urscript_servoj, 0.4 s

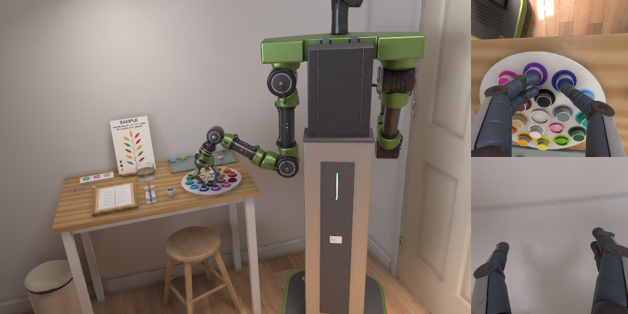R joints 0 15 138 0 -110 0, 618 -222 1156, 99 0 -13, 13 0 99, 126, tips 0 -75 146, 12 74 147, -12 74 147. L joints 91 -8 127 -10 -85 -165, 59 575 848, 2 -8 -100, -32 94 -8, 32, tips 0 25 145, 12 -24 146, -12 -24 146. Torso joints 576. Base. Camera -1658 30 1746, 89 21 -40, 20 -98 -7
servoj([0.0022, 0.2670, 2.4061, 0.0010, -1.9247, 0.0025]) # right
rq_move(0) # right
set_thumb([0.000, -0.075, 0.146]) # right
set_index([0.012, 0.074, 0.147]) # right
set_middle([-0.012, 0.074, 0.147]) # right
servoj([1.5888, -0.1326, 2.2171, -0.1781, -1.4901, -2.8725]) # left
rq_move(190) # left
set_thumb([0.000, 0.025, 0.145]) # left
set_index([0.012, -0.024, 0.146]) # left
set_middle([-0.012, -0.024, 0.146]) # left
set_torso([0.576])
set_base([0.000, 0.000, 0.0000])

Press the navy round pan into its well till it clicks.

servoj([-0.0030, 0.2699, 2.4044, -0.0034, -1.9264, 0.0040]) # right
servoj([1.5862, -0.1518, 2.1663, -0.1798, -1.4292, -2.8585]) # left
set_index([0.012, -0.023, 0.146]) # left
set_base([0.000, 0.000, -0.0004])
